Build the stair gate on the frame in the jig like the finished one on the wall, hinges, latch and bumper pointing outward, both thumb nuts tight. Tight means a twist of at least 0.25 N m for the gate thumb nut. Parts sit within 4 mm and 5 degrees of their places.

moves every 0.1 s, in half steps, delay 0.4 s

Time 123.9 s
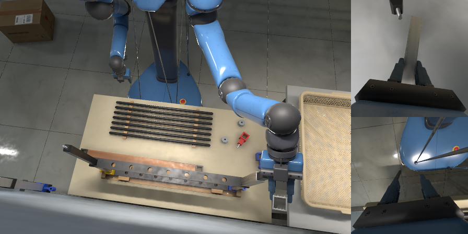C570 R417848434501600507600500493054e422777509 L560674254514567427591462483031e541697344

L382462515499496502500
L379470515498496503500
L377478518498496506500
L376484520498498506500
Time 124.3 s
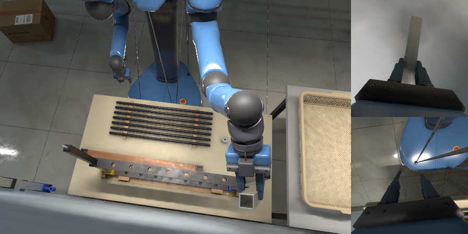C570 R417848434501600507600500493054e422777509 L536661256517567428592463488031e523686345

L377490521497500505500
L376492523496500507500
L375496525494500508500
L376500527493500510500
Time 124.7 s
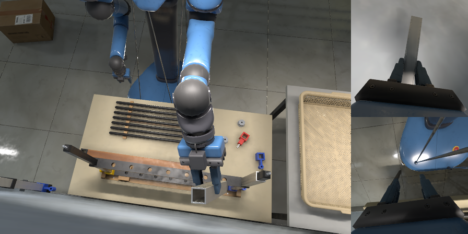C570 R417848434501600507600500493054e422777509 L509655260518567428593466491031e505680348

L378504531495502511500
L380504535495502511500
L381504538494502513500
L380506542494504513500
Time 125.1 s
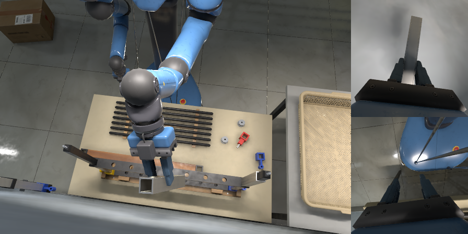C570 R417848434501600507600500493054e422777509 L481654265514565425595470493031e489680354

L381506548496504514500
L383506552494504516500
L386506556494506516500
L389508558494506516500
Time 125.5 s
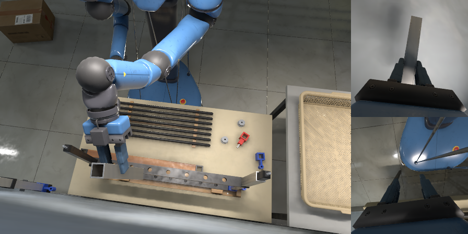C570 R417848434501600507600500493054e422777509 L453655273507563422597479492031e475681362

L395508560497506515500
L404508556498506513500
L427506547498504511500
L451504534497504508500
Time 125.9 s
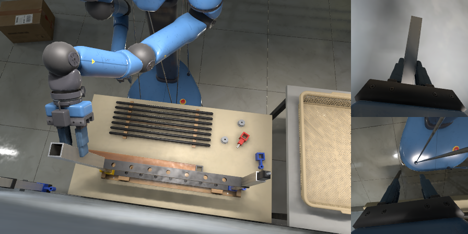C570 R417848434501600507600500493054e422777509 L427657285498560420599490489031e463683371

L476500518
hold
hold
hold
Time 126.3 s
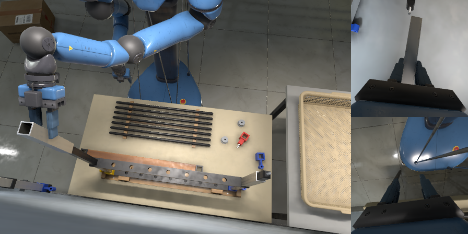C570 R417848434501600507600500493054e422777509 L407659297489557419599499486031e456684378

hold
hold
L502498501
hold
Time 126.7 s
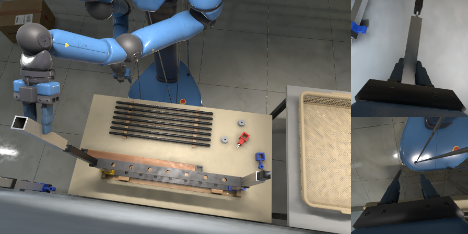C570 R417848434501600507600500493054e422777509 L406659297488557419599500485031e456684378

L502498501
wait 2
L500518500
L499536497
L499540497500498500500
L500532500
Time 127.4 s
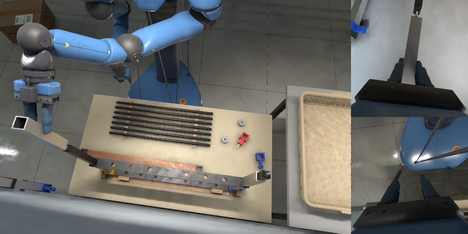C570 R417848434501600507600500493054e422777509 L406659297488557419599500485031e456684378

L499526502
L502520501
L502518501
L502522501
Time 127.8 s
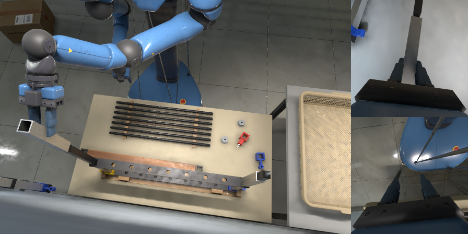C570 R417848434501600507600500493054e422777509 L406666297489557419599500486031e454693377

L500530500
L500542500
L500566500
L500588500
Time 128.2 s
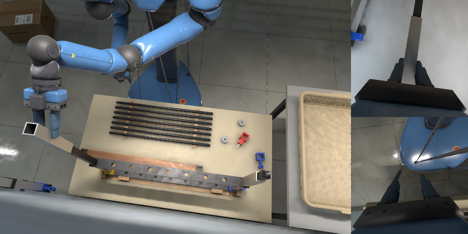C570 R417848434501600507600500493054e422777509 L406671297489557419599500486031e454699377

L500598500
L500600500
L502602501
L502602501
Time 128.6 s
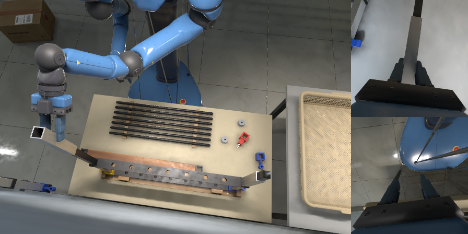C570 R417848434501600507600500493054e422777509 L406684297489557419599500486031e453714376

L500602500
L500602500
L500594500
L502584501
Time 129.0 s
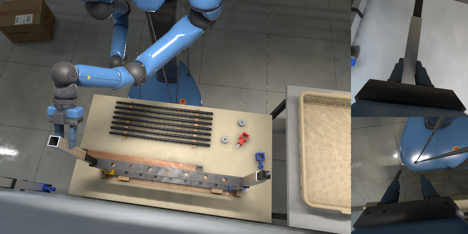C570 R417848434501600507600500493054e422777509 L406707297489557419599500486031e456734379

L501564503
L499542502
L499526502
L502522501
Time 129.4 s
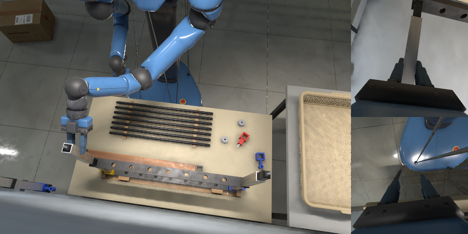C570 R417848434501600507600500493054e422777509 L406729297489557419599500486031e461749382

L502512501
hold
L500498500
hold
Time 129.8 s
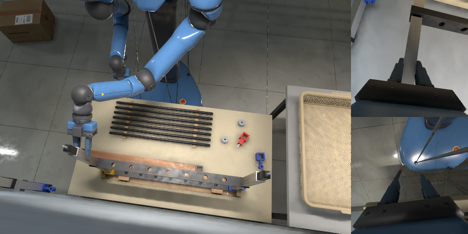C570 R417848434501600507600500493054e422777509 L406738297489557419599500486031e463754384

L500498500500500500514
hold
hold
hold
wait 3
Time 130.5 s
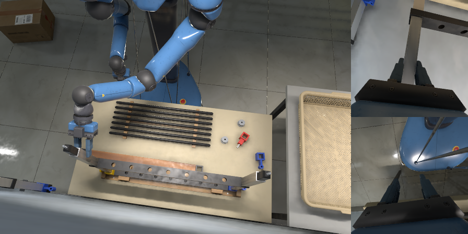C570 R417848434501600507600500493054e422777509 L406739297489558419599500486031e463754384

hold
L501498503
L502480518
L505462535
L508452546
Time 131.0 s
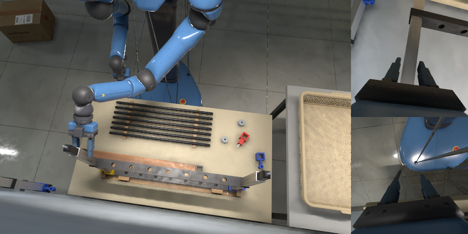C570 R417848434501600507600500493054e422777509 L406739297489557419599500486045e463754384

L512452547500502500509
L531474533499506497500
L553504514499510494500
L577532496499512490500
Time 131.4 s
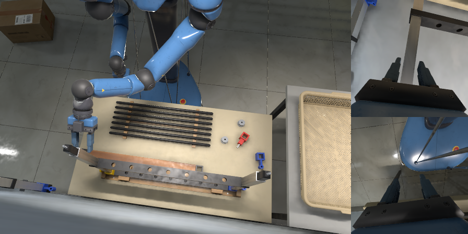C570 R417848434501600507600500493054e422777508 L407732304489557419599500486045e461753386

L594550486499514490500
L600558483501514491500
L605560484501512491500
L605560484501510491500
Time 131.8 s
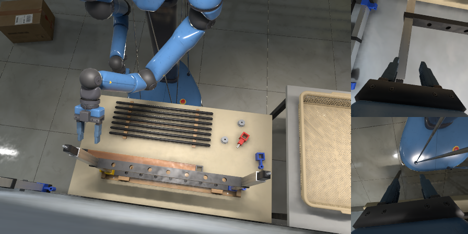C570 R417848434501600507600500493054e422777509 L418732308485557419598496479054e466760386

L605560487503508492500
L606560489504506493500
L608560490504506493500
L607560492505504496500
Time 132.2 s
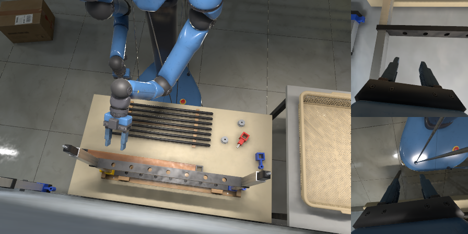C570 R417848434501600507600500493054e422777509 L442745304481559421595489469054e484775386

L606560497507502497500
L607560499507502497500
L607560502507502497500
L606560504507500500500
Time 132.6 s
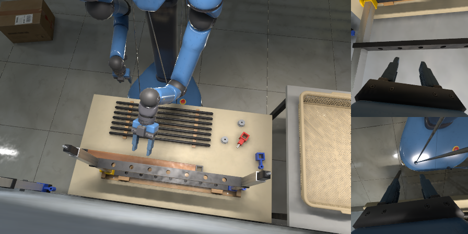C570 R417848434501600507600500493054e422777509 L466759302480562424592487464054e501785390

L608560505506500502500
L606560506508498503500
L605560508507498504500
L605560508506496506500
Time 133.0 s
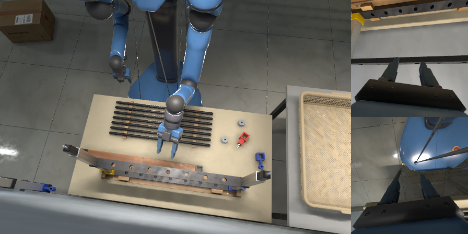C570 R417848434501600507600500493054e422777509 L490772303479566428592488462054e515792398

L607560509506494506500
L606558511504494508500
L606558511502494508500
L606558511499492509500
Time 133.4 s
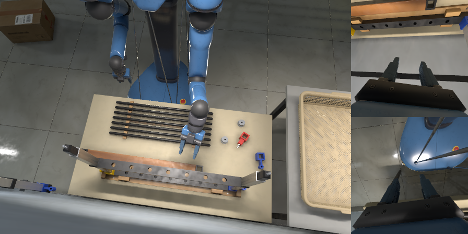C570 R417848434501600507600500493054e422777509 L514786304478569431593493463054e525796407

L606558511498490511500
L609556510496490509500
L609554510496488507500
L608556512494488506500
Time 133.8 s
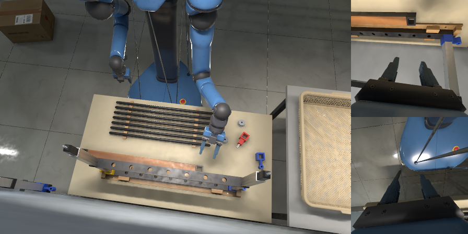C570 R417848434501600507600500493054e422777509 L538799307476568431594500467054e531797414

L608556515492488504500
L610554516492486502500
L610552516493484500500
L609554518494484498500
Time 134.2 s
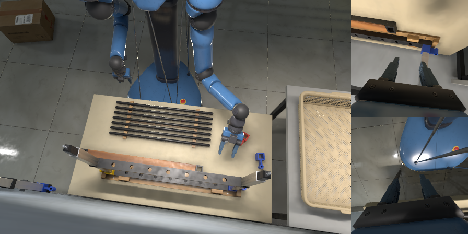C570 R417848434501600507600500493054e422777509 L562812309477564426597505475054e534798417

L608556519495486497500
L605552520496486495500
L596548521497488493500
L574538516499490494500
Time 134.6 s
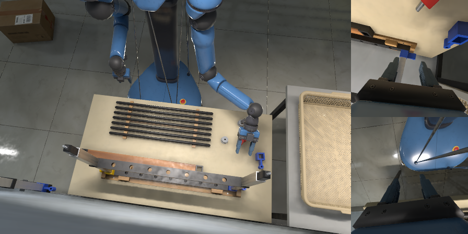C570 R417848434501600507600500493054e422777509 L587824313485559421599505485054e540797417

L548526511501494496500
L523512506
L508502503501498498500
hold
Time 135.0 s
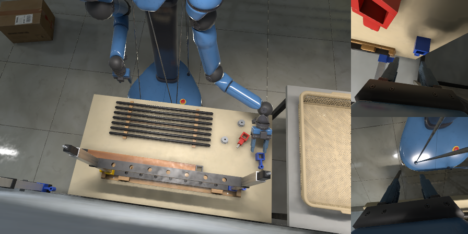C570 R417848434501600507600500493054e422777509 L607835318494557418600502494054e548795415

L498500499
L499502497
L500518486
L500536476498498499500
